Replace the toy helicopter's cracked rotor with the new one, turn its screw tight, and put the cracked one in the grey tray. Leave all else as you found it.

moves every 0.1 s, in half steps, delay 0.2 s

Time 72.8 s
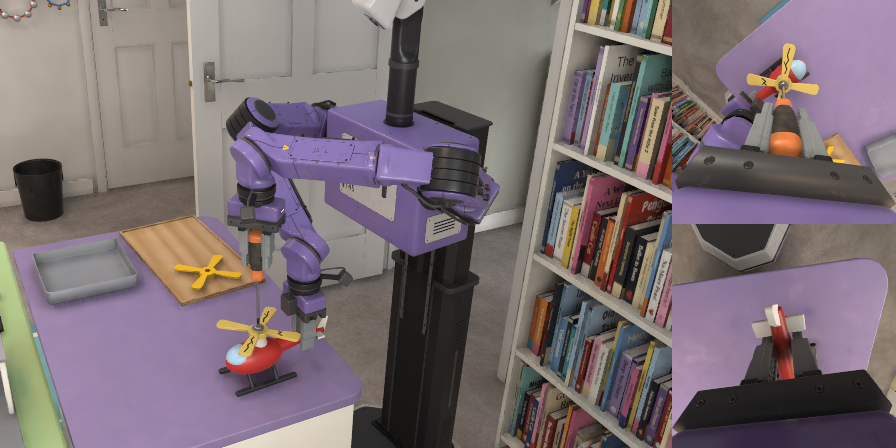C526 R490722572500600501552500415023e459627638 L468669558500600500412500547030e548614535

L500500504502656501500
L500502504500656500500e488552484
L500502507500656500500
L501506505500636500500
L502512504500598500500
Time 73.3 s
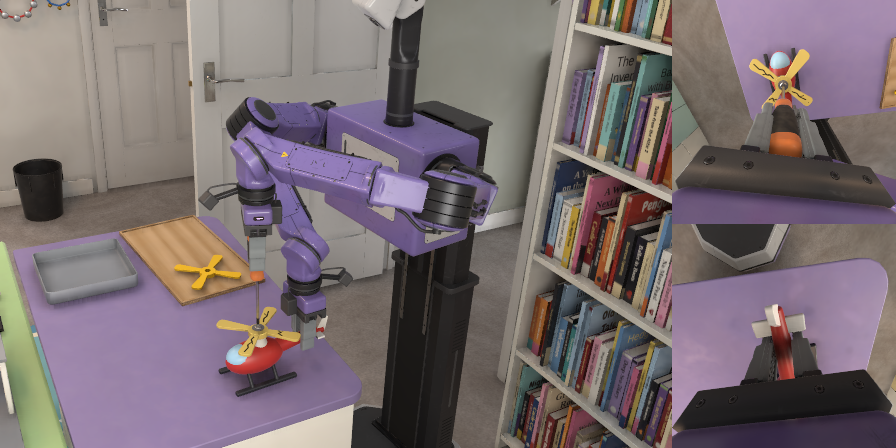C526 R490722572500600501552500415023e459627638 L468669558500600500504500600030e546624531

L502514501500550500500
L500510500500504500500e499514497
L500504500500456500500
L498504499500408500500
L497504498500370500500
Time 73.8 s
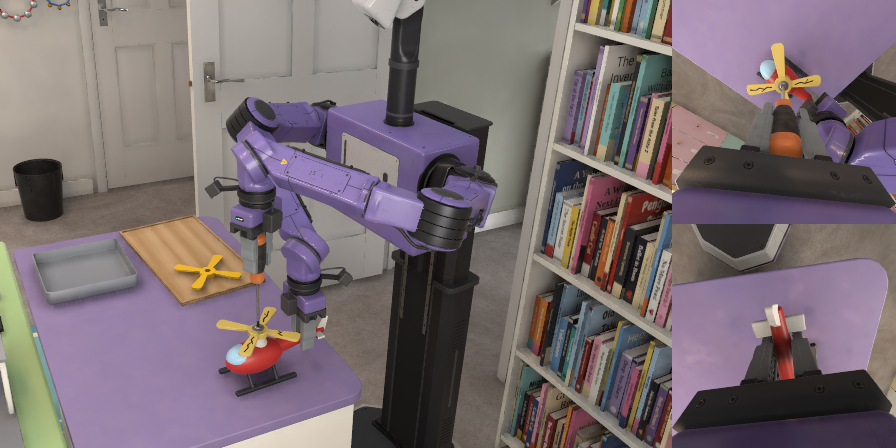C526 R490722572500600501552500415023e459627638 L468671559500600500551500586030e546628530

L498504496500350500500e510456510
L499504495500344500500
L500504496500342500500
L503504495500342500500e511452518
L503504495500342500500
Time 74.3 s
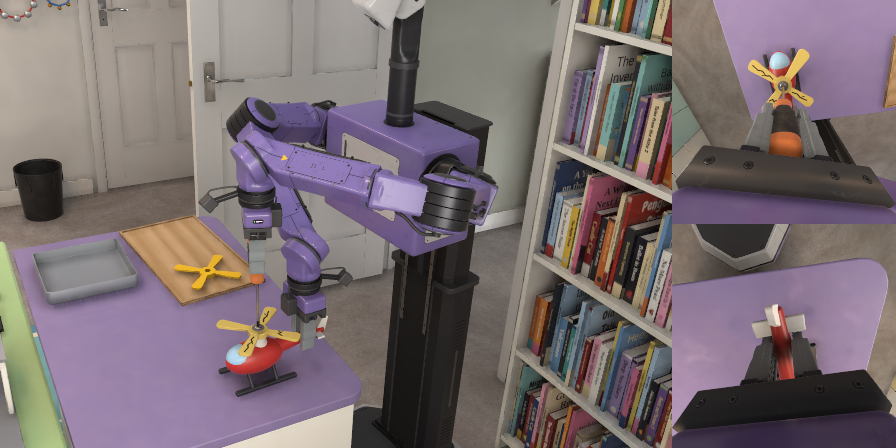C526 R490722572500600501552500415023e459627638 L468671558499600500463500593030e548619532

L505504496501342498500
L505504496501340498500e508450526
L505504499501340498500
L505504499501340498500
L504504500501342498500e501446538
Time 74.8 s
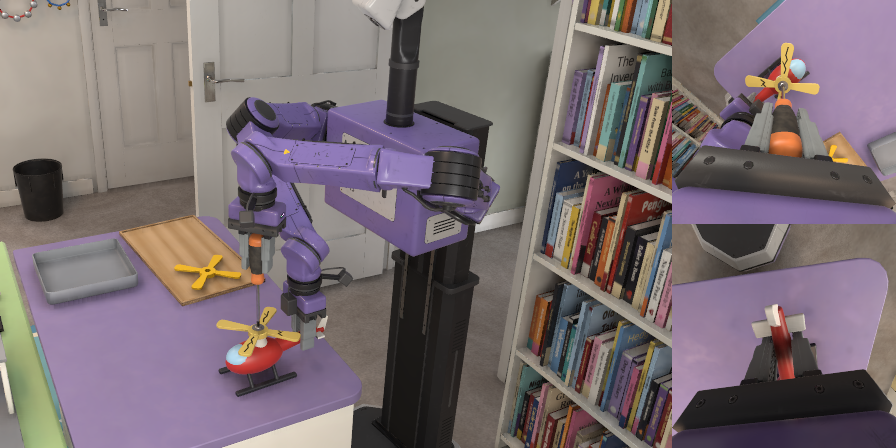C526 R490722572500600501552500415023e459627638 L468670558499600500400499507030e550609537

L505504503501342498500
L505504503501342498500e497448545
L505504503501342498500
L504504505501342498500
L502504504502342497500e489448563
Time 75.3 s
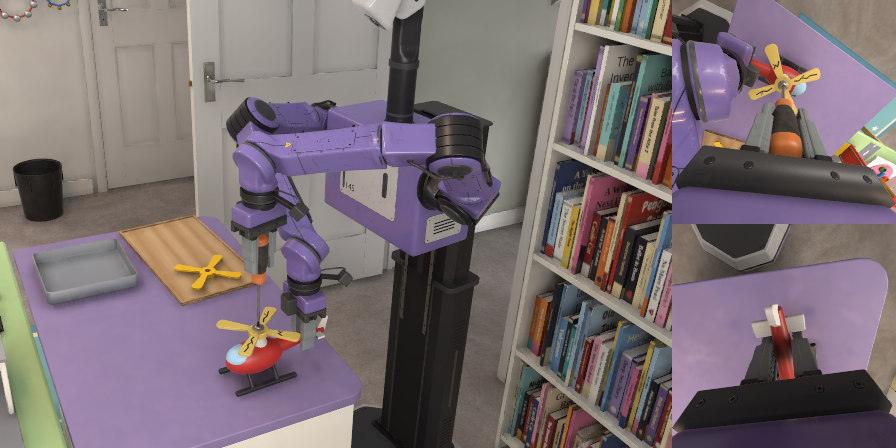C526 R490722572500600501552500415023e459627638 L469670558499600500450499413030e551597546

L501504505502342497500
L501504505502340497500e482456571
L500504504501340498500
L500504504501342498500
L498504503501342498500e475468578
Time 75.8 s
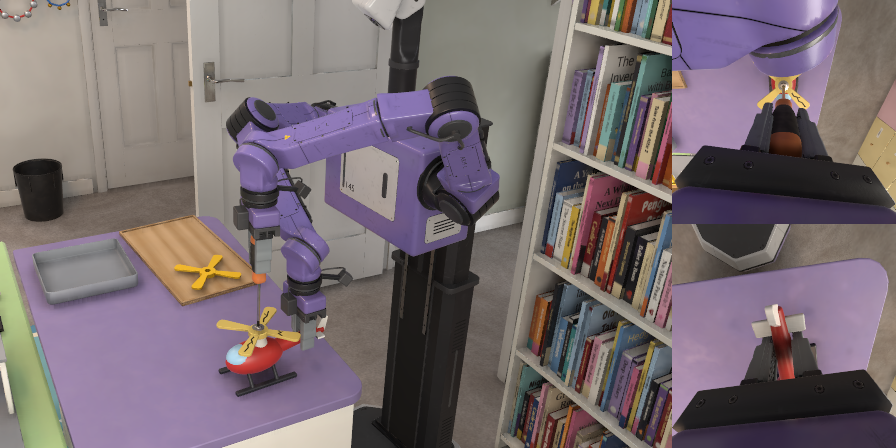C526 R490722572500600501552500415023e459627638 L469670559500600500556500417030e548587560

L496504502501342498500
L495504501501342498500
L496504500500342500500
L494504499500342500500e469492581
L495504497498342499500
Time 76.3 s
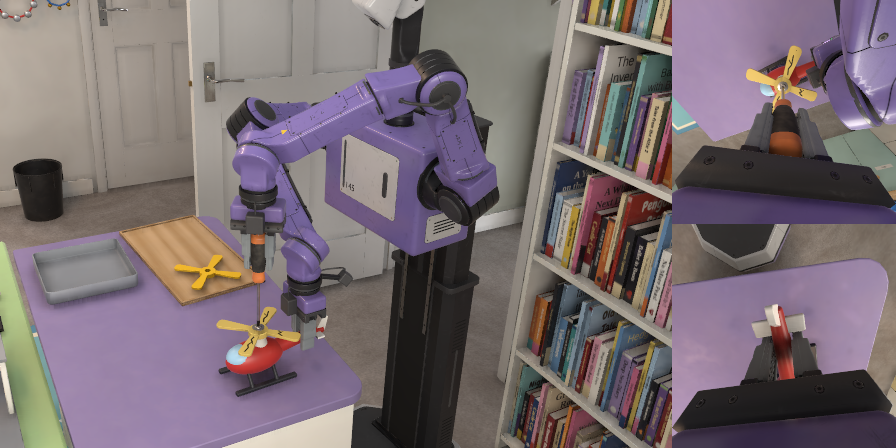C526 R490722572500600501552500415023e459627638 L469670559500600501599500514030e543581577

L496504495498368499500
L498504496498416499500
L499504497498460499500
L501504498
hold
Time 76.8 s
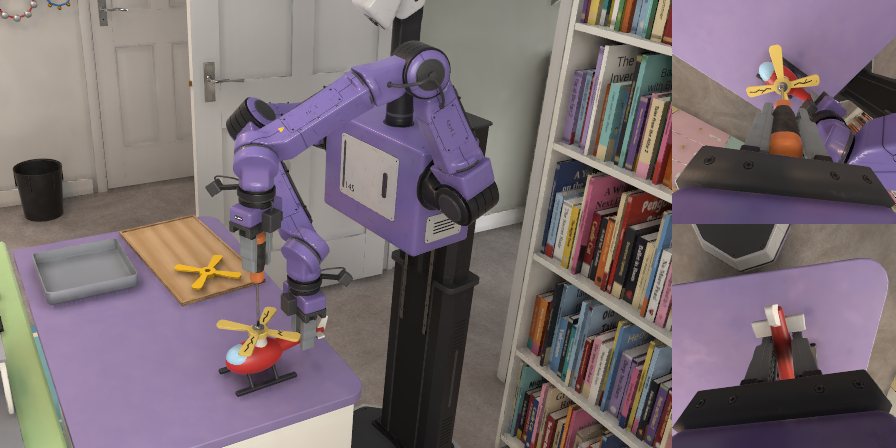C526 R490722572500600501552500415023e459627638 L468670559500600501551499586030e539581588

hold
L503490502498548499500
L504478505498598499500e529494454
L506476506498638499500
L507482504500650500500
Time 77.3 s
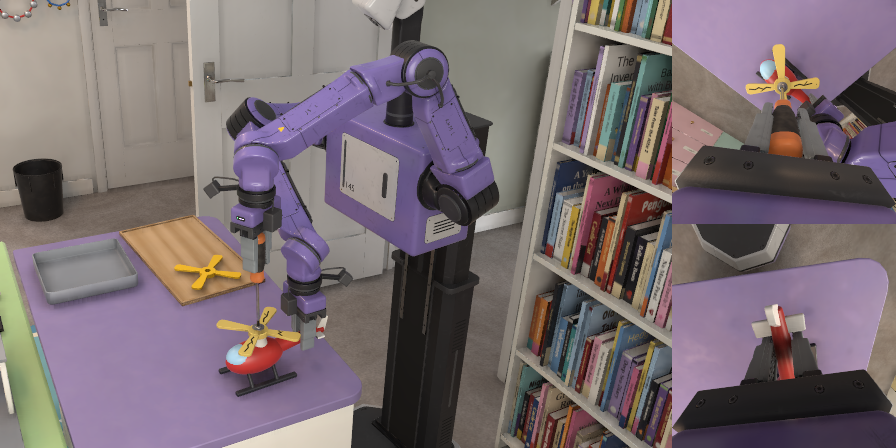C526 R490722572500600501552500415023e459627638 L468670560500600501559500581030e540581586

L509494501502654501500
L508498498502654501500e532516412
L507500495500656500500
L506500494500656500500
L504502493500656500500e521538415
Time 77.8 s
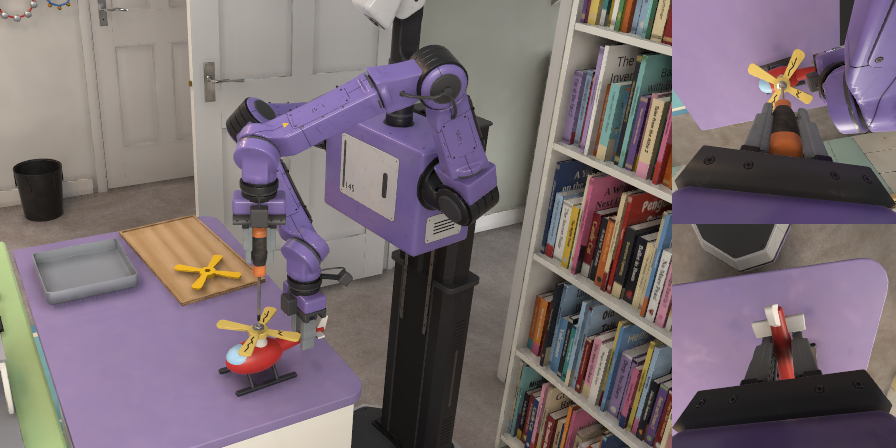C526 R490722572500600501552500415023e459627638 L469667560500600501599500486030e547582569

L502502492500656500500e519544416
L501502491500656500500e517548419
L501500491500656500500e511550425
L498500492500654500500e507554432
L495500493500654500500
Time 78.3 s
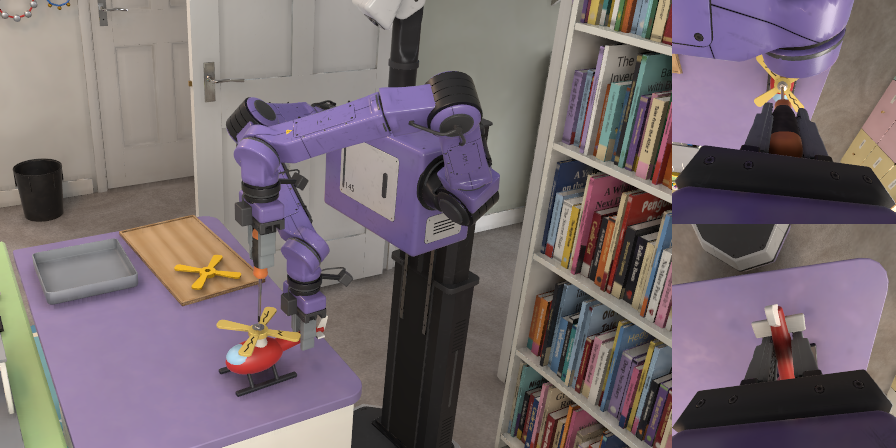C526 R490722572500600501552500415023e459627638 L470668558501600500529500404030e551591552

L495502493500656500500
L492502493500656500500e499556451
L493502496500656500500e495558453
L492502498500656500500e495558458
L490502501502656501500e492558463
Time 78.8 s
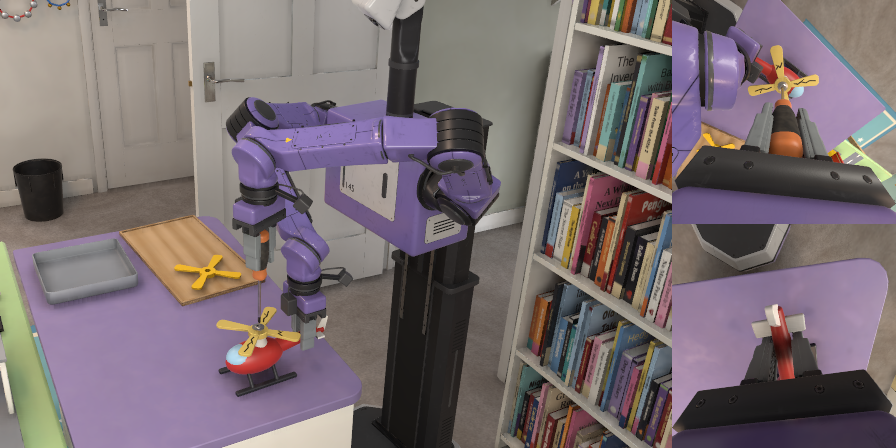C526 R490722572500600501552500415023e459627638 L469668557501600500427500432030e550603541

L491502504502656501500e490554469
L493500505502656501500e491554472
L493500505499656502500e489552475
L494500506499656502500e490552478
L495502509500656500500e488550481
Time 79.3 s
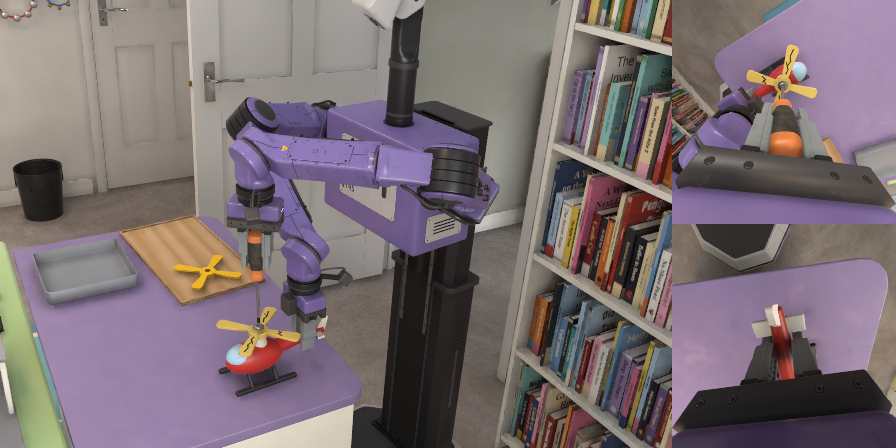C526 R490722572500600501552500415023e459627638 L467668557500600500407500537030e548614534

L498502511500656500500e488550484
L501502510500656500500e487550486
L504502509502656501500e489550487
L505502507502650501500e491550488
L504508505500618500500e492544491
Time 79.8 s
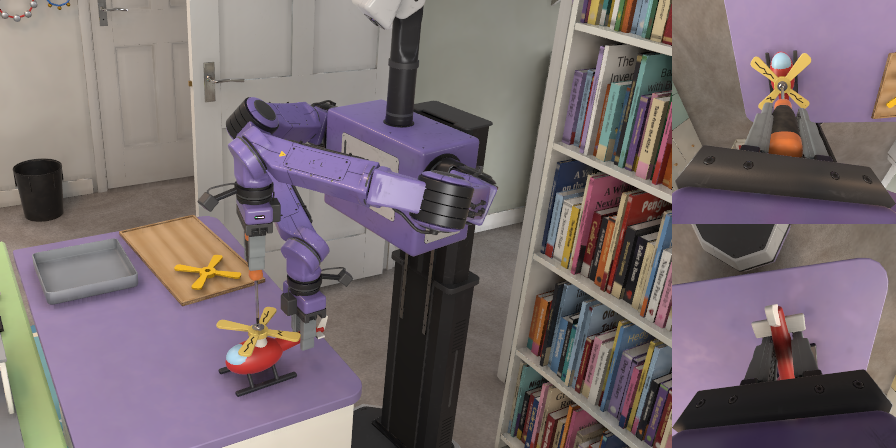C526 R490722572500600501552500415023e459627638 L467669559500600500493500600030e546624531

L502514504500576500500
L501514503500526500500
L499508502500482500500
L497504498500430500500
L496504495500388500500
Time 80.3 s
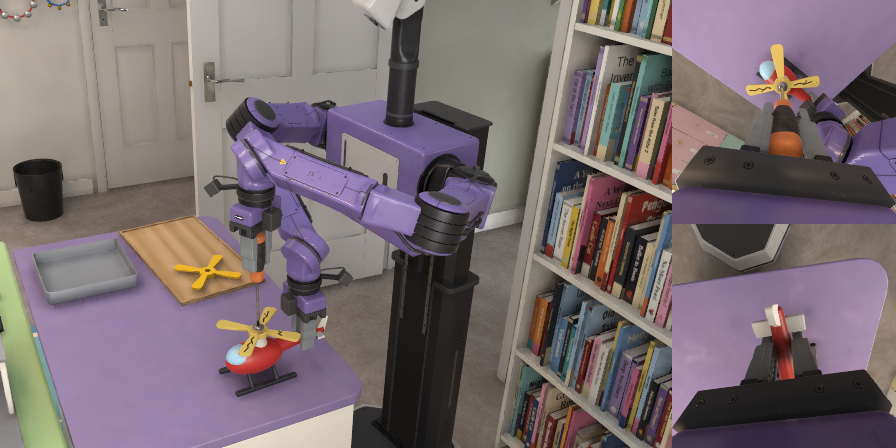C526 R490722572500600501552500415023e459627638 L468670560500600500553500585030e545630530

L495504493500360500500e508460509
L498504492500350500500e510458510
L498504492500346500500
L501504491500344500500
L502504492500342500500e512452516
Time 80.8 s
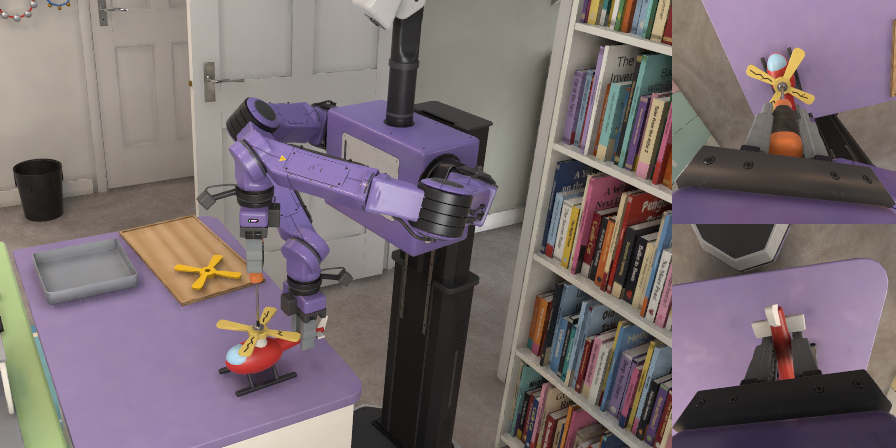C526 R490722572500600501552500415023e459627638 L467670559500600500475500597030e546622532

L505504491500344500500e513454517
L506504494500344500500e512454519
L507504495500344500500e512450523
L508504498501344498500e510448527
L508504498501344498500
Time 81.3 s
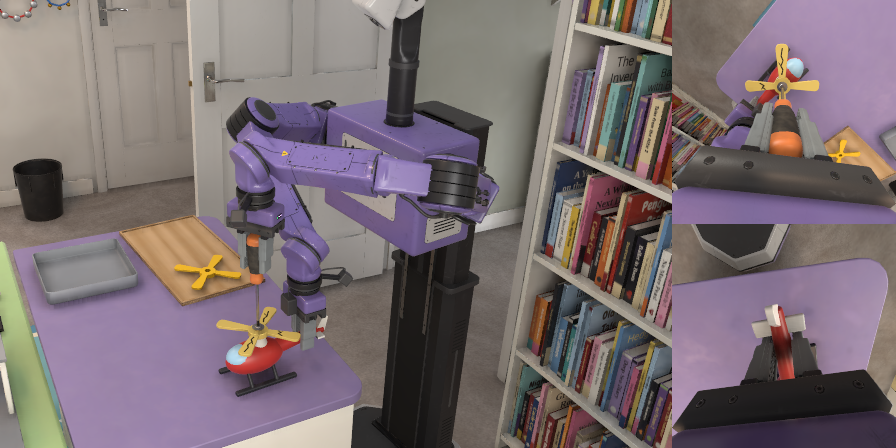C526 R490722572500600501552500415023e459627638 L468670557499600500402499521030e549612535

L509504501501344498500e507446536
L508504502499344497500e505446540
L509504505499344497500e502446545
L509504505501344498500e499446550
L506504506501344498500e496444555
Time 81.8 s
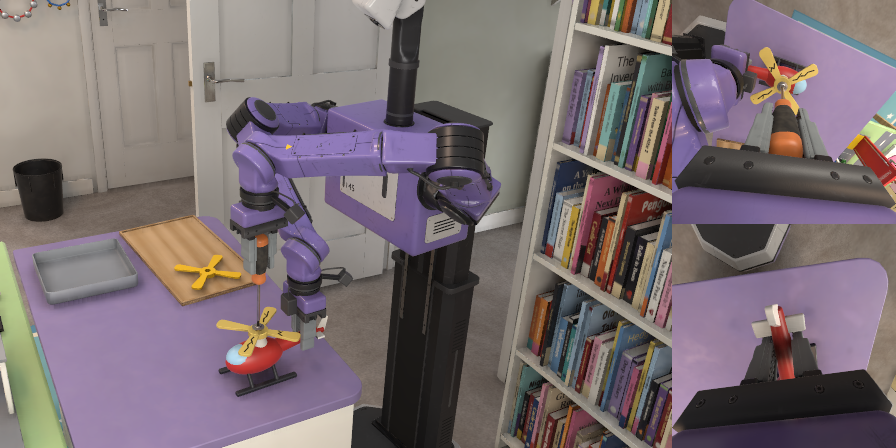C526 R490722572500600501552500415023e459627638 L469670557499600500437499422030e551600543

L505504507501344498500e492446562
L502504508502344497500e486448568
L501504510502344497500
L499504509502344497500e479456576
L498504508501344498500e476462577
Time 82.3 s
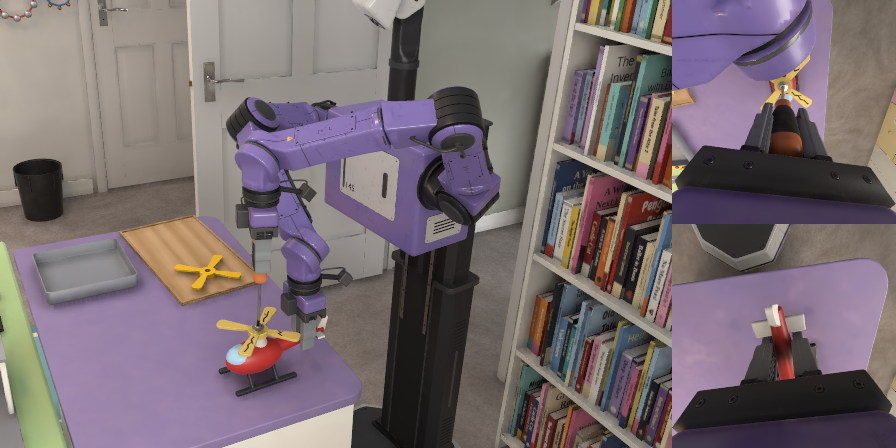C526 R490722572500600501552500415023e459627638 L470670558499600500541500409030e550589555

L496504507501344498500
L494504506501344498500
L494504503501344498500
L492504502501344498500e467484580
L491504499500344500500
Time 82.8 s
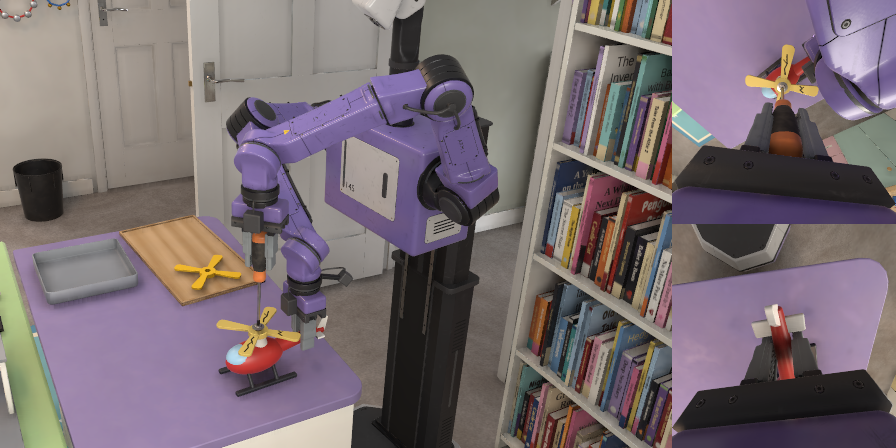C526 R490722572500600501552500415023e459627638 L469670560500600500600500496030e545582572

L492504498500354500500
L495504497498394499500
L498504496498440499500
L499504497
hold
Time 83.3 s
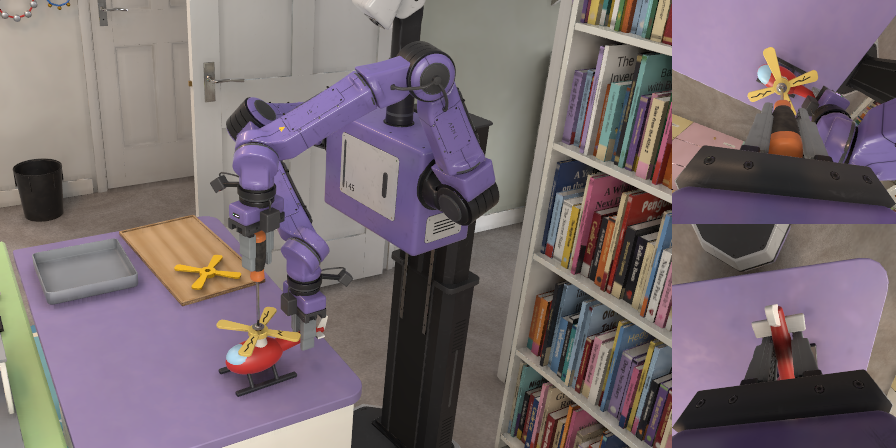C526 R490722572500600501552500415023e459627638 L467670560500600501561500580030e540581585

hold
hold
R500500500500500500521 L501496498
L502488497
L510472490498504499500
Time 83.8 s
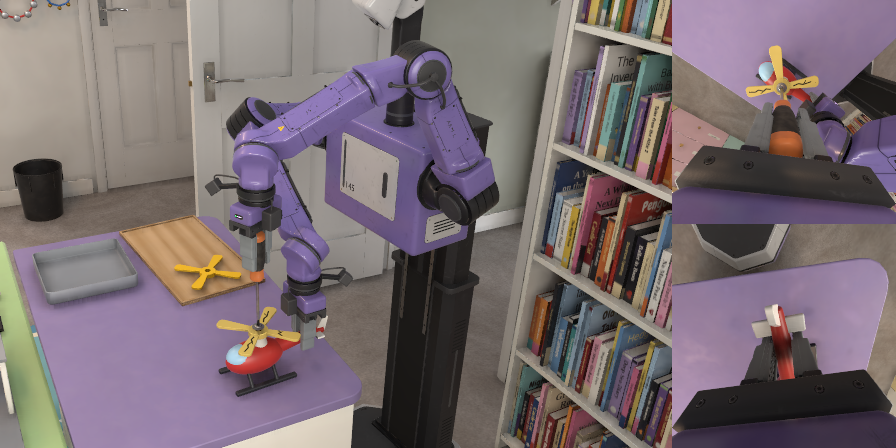C526 R490722572500600501552500415023e459627638 L467670560499600501556500583030e540581586

L524460479500510500500
L548458461500520500500
R500496500 L569462441500526500500e568484463
R500486500500504500500 L588468424500534500500
R501468498500508500500 L599472414500538500500
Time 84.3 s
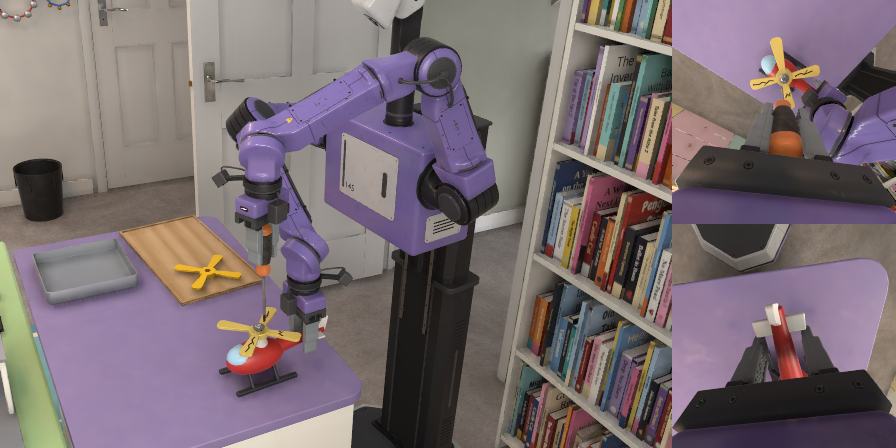C526 R490722572500600501552500415044e459627638 L474663554500600500563500578030e547578583

R500442500500514500500 L603476414501538498500e600498431
R500422500500520500500 L600478419501538498500e625526383
R491408495500530500500 L596478422501538498500e646562344
R480406486500540500500 L593480420498536499500e648598336
R457416470500552500500 L581482424498530499500e621604367
